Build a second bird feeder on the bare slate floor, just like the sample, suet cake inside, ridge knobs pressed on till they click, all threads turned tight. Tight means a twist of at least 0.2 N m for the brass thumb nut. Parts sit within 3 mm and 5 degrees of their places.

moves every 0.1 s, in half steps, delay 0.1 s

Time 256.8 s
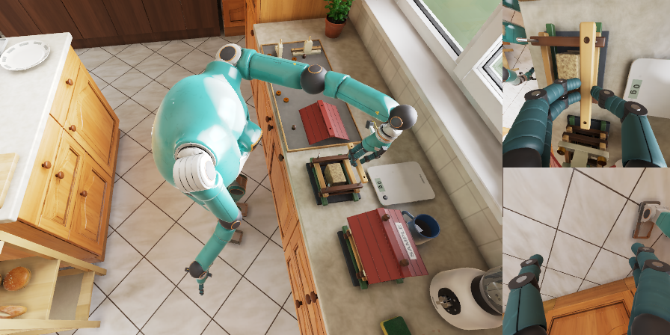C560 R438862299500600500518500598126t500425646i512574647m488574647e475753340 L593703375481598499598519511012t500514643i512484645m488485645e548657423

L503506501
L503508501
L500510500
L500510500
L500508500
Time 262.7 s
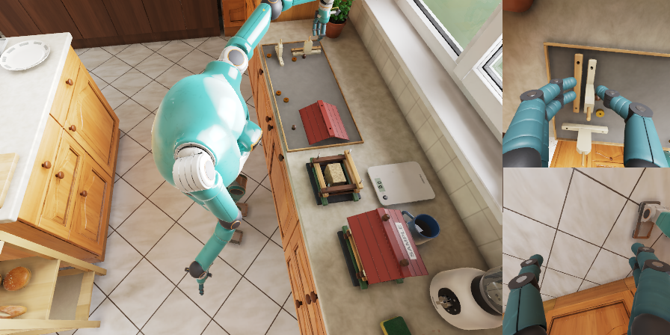C560 R438862299501600500518500598126t500425646i512574647m488574647e475752340 L583715572499600504515504401028t500523645i512478646m488477646e517657533

L501552513502504499500
L499528503
hold
L502500499
hold
L500500496497500499500
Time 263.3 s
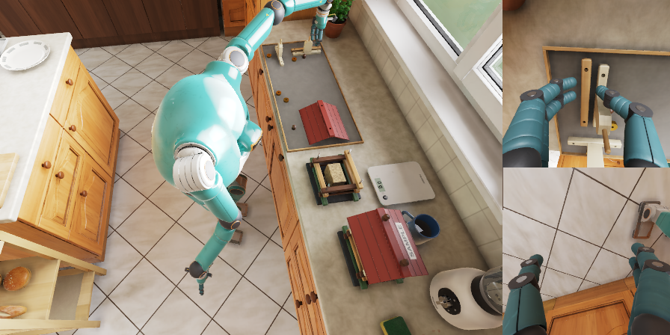C560 R438862299501600500518500598126t500425646i512574647m488574647e475752340 L583724576499600504512504401028t500523645i512478646m488477646e520663533

L495502487485500497500
L489502481470500497500
L489502477465500495500
L488506475465498495500
L489514477472498496500
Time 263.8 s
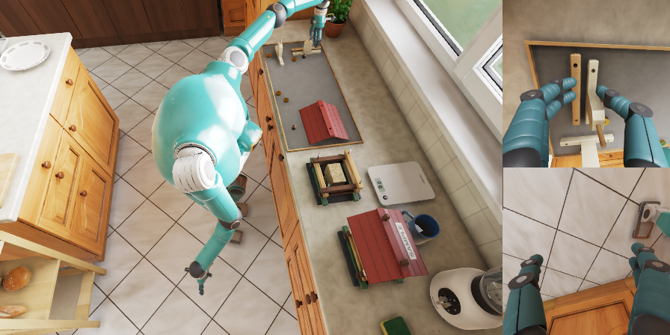C560 R438862299501600500518500598126t500425646i512574647m488574647e475752340 L581724571502599486512486402028t500523645i512478646m488477646e523666531

L492522482480500498500
L495522491490500499500e512520493
L500520496
L497510499
L500504500
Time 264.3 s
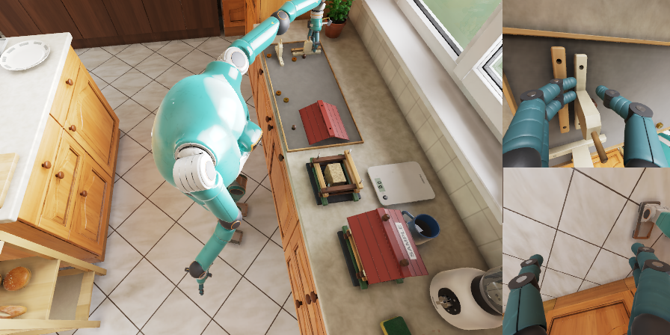C560 R438862299500600500518500598126t500425646i512574647m488574647e475753340 L579729567504596471513471405028t500523645i512478646m488477646e526672529

L499500505e534518475
L498500504e549524462
Le532514475
hold
L498502501
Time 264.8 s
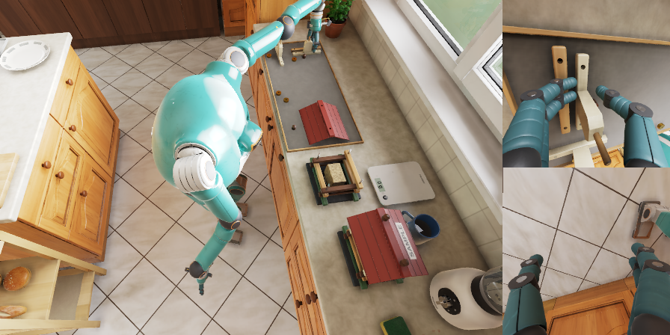C560 R439862299501600500518500598126t500425646i512574647m488574647e475752340 L579729568504596471513471405028t500523645i512478646m488478646e532675525

hold
hold
Lm500499501
hold
L499502503
L501504506503500501500e464486526
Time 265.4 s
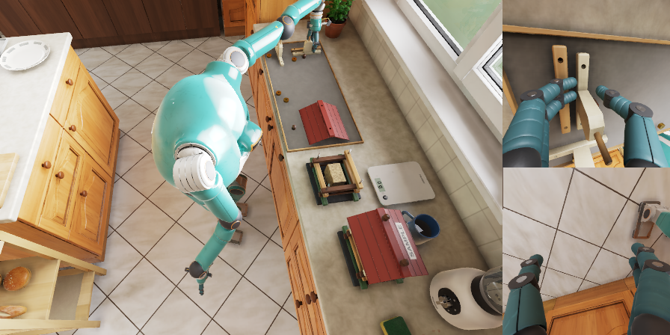C560 R438862299501600500518500598126t500425646i512574647m488574647e475753340 L579730568504596471513471405027t500523645i512478646m488478647e532675525

L500504507507500500500e445472544
L499502505507500500500i500498501m500497501
L499502505507500500500i500497501m500496501
L500504504507500500500m500496501
L500502504507500500500
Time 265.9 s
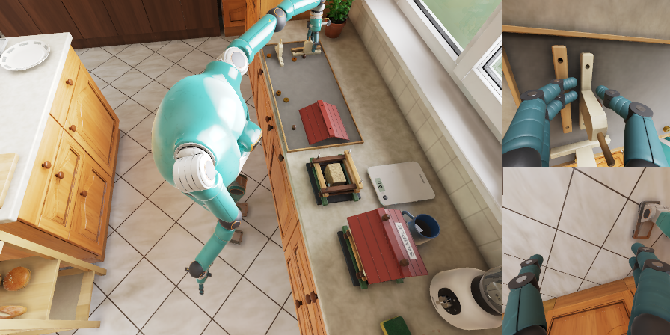C560 R438862299501600500518500598126t500425646i512574647m488574647e475753340 L578730569503597476513476404026t500523645i512479646m488479646e522670532

L500502504m500495501
L502500503
L505488501507496500500
L511478503515492503500
L509474516523488503500m500500499
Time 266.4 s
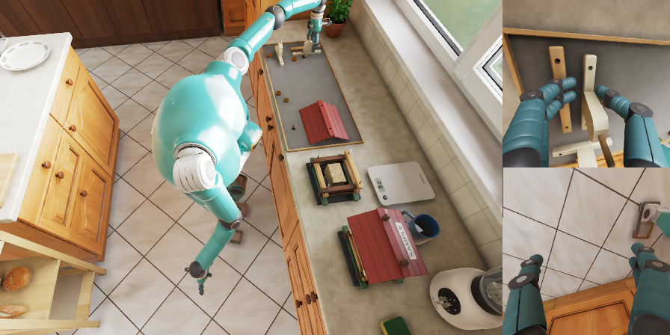C560 R438862299500600500518500598126t500425646i512574647m488574647e475753340 L579729570503598482514481403029t500523645i512477647m488476647e520667533

L507484528526486505500m500502499
L496490537525486506500
L487494538519488505500
L478494538511494503500m500501500
L476496537
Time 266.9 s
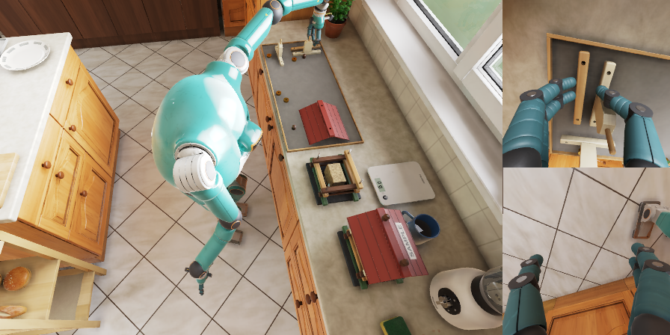C560 R438862299501600500518500598126t500425646i512574647m488574647e475753340 L579725578499600503526503403029t500523645i512477647m488477646e518663534

L477498536
L481498532
L490498518
hold
hold
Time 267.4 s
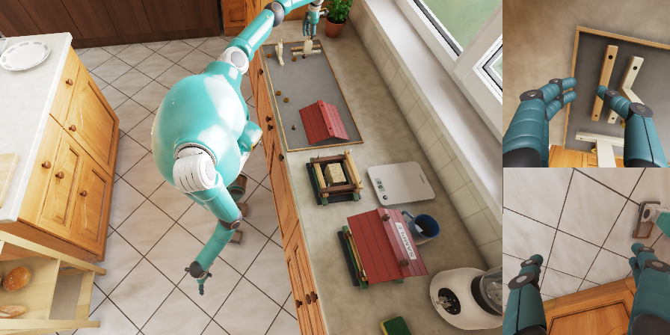C560 R438862299501600500518500598126t500425646i512574647m488574647e475753340 L574724586499600504526504404028t500523645i512477647m488477646e520665533

L507508489500504500500t500501500
L515516478500508500500t500496499i500504499m500504499
L520522470501510502500t500499500i500502500m500502500
L519526468501510502500t500494499i500506499m500505499
L513528479500506500500t500501500i500499500m500499500
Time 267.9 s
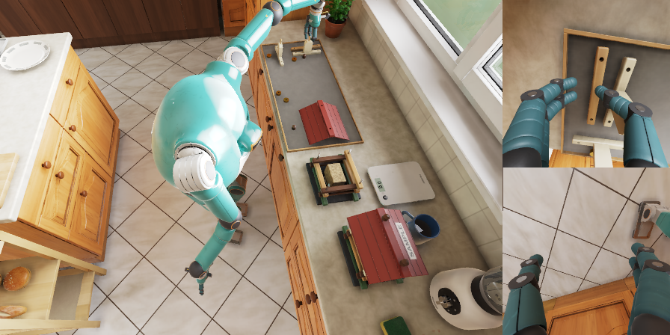C560 R438862299501600500518500598126t500425646i512574647m488574647e475753340 L577727582499600504521504402025t500521645i512479646m488479646e518664534

L506526490t500495499i500505499m500504499
L502522496t500502501i500499501m500499501
L502518499
hold
L500502500
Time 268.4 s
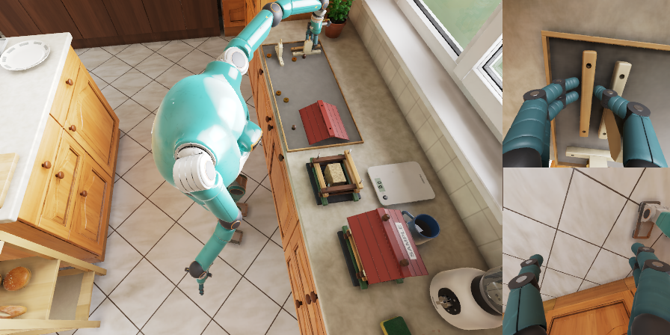C560 R438862299501600500518500598126t500425646i512574647m488574647e475753340 L578733579499600504519505402022t500520645i512481647m488481646e518666534

Li500499500
hold
Lt500496500i500505500m500504500
Lm500505500
Lt500495500i500506500m500505500
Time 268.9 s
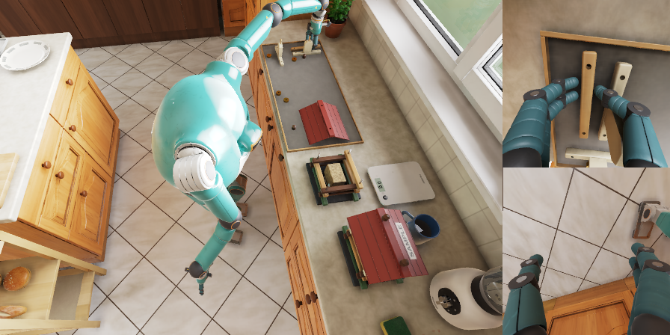C560 R438862299501600500518500598126t500425646i512574647m488574647e475753340 L578734579499600504519504402020t500519645i512482647m488482647e518666534

Lt500495500i500506500m500505500
Lt500501500i500501500m500505500
Lt500495498i500505498m500504498
L500502500t500485493i500512494m500511495
Lt500476488i500518492m500516492
L500496500t500475487i500519491m500518492
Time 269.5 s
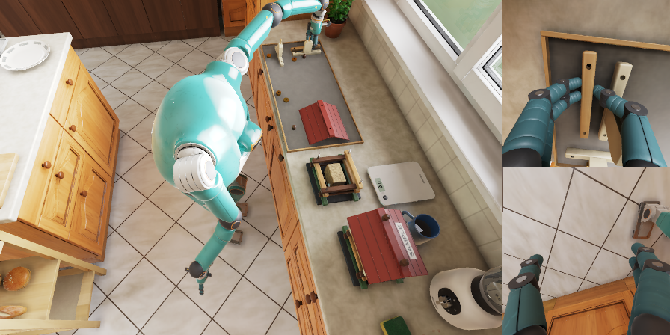C560 R438862299501600500518500598126t500425646i512574647m488574647e475753340 L578734579499600504519505402013t500517645i512486647m488486646e518666534

L500478500t500476488
L500456500
L500428500
L501406497
L500388493
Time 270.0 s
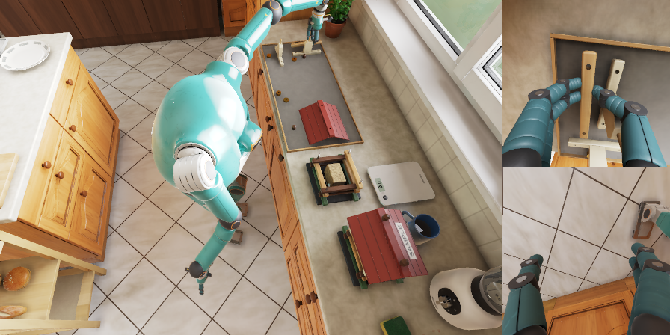C560 R438862299501600500518500598126t500425646i512574647m488574647e475753340 L578725579499600504519505402012t500516644i512487646m488487646e518663534

L499382482500498500500
L498406453500490500500
L497436423501482502500
L495464401501476502500
L494488383498472501500
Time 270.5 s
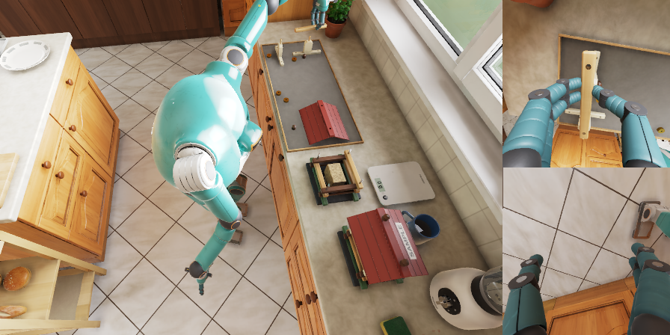C560 R438862299501600500518500598126t500425646i512574647m488574647e475753340 L578699569499600505526505404012t500516644i512487646m488487646e512652535

L495502369497472499500
L496506366497472499500
L498506367498470501500
L504508368497470502500
L512508366497472502500
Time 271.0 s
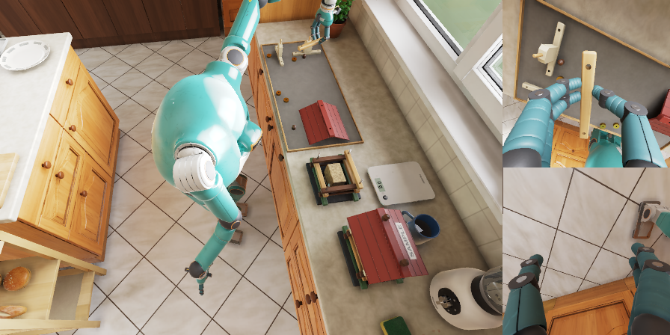C560 R438862299501600500518500598126t500425646i512574647m488574647e475753340 L576697536498600506550506414012t500516644i512487646m488487646e503648537

L517506367498472501500e546508484
L521504370498470501500e557508478
L522504371497470499500e564508472
L519506371498470501500e569510467
L517504370498472501500
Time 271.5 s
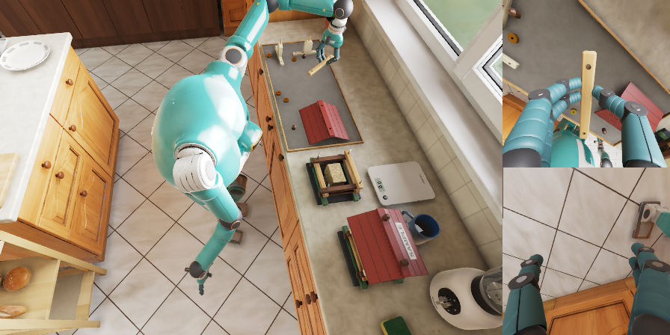C560 R438862299500600500518500598126t500425646i512574647m488574647e476753340 L580699500497600504571505430012t500516644i512487646m488487646e516650532

L512504370500472500500
L503504371500470500500
L496504370500470500500
L493504370497470499500
L492504371497470499500e559498431
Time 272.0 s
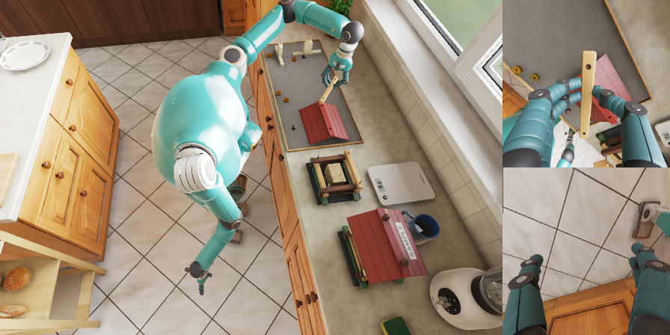C560 R439862299501600500518500598126t500425646i512574647m488574647e476753340 L581700465496600503587505452012t500516644i512487646m488487646e535653519

L490504372500472500500e557494423
L489502370500472500500
L486506369500470500500
L481504372500470500500
L476504372500470500500
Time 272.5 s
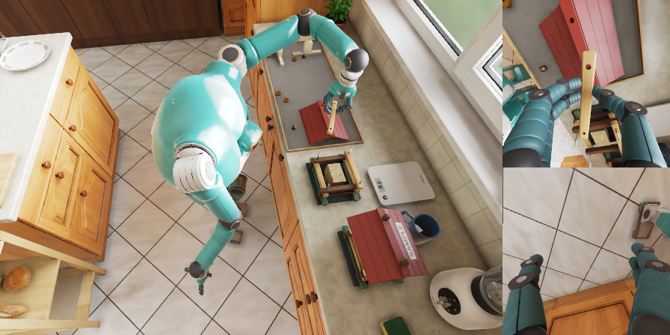C560 R438862299500600500518500598126t500425646i512574647m488574647e475753340 L578701429496600502597504477012t500516644i512487646m488487646e551652496

L474504372497472499500
L472504373497472499500
L472504380500472500500
L475504390500474500500
L480502410499482498500
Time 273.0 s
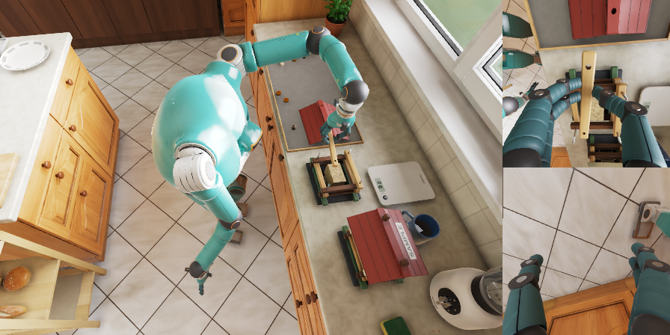C560 R438862299500600500518500598126t500425646i512574647m488574647e476753340 L570702395495600501600505504012t500516644i512487646m488487646e557652467

L484502433499488498500
L490500459
L495500484
hold
hold
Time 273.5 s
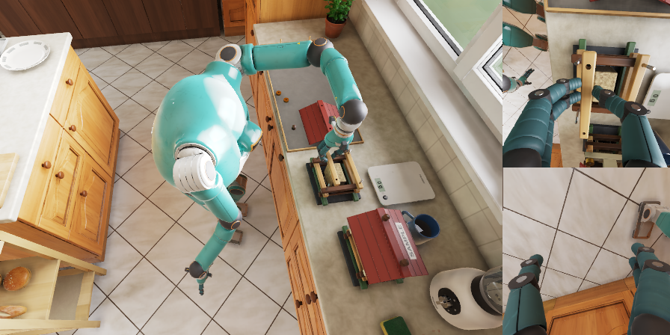C560 R438862299501600500518500598126t500425646i512574647m488574647e476753340 L566702379496600500599504514012t500516644i512487646m488487646e557651453

L498500501498500501500
L489502497
L481504495499500503500
L480502493499500505500
L484502496
